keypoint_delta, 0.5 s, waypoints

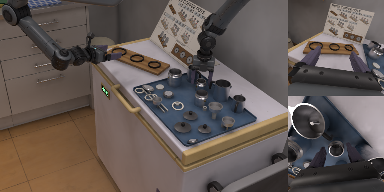R 291 900 1440, 0 100 0, 99 0 -15, 66. L -132 832 1584, 70 23 68, 70 0 -71, 94. Base. Camera 951, 2 57 82, 100 -3 0

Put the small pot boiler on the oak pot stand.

R500517499500501501500501501 L500500500500500500500500500 B500500500
